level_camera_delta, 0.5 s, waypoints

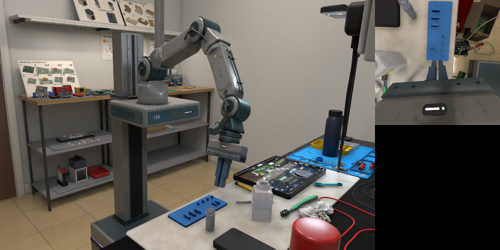R 104 354 782, -20 93 -30, -80 2 60, 5. Base. Camera 409, 1 23 97, 100 -2 0

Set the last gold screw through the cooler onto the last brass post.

R616484550494434502502 B500500500
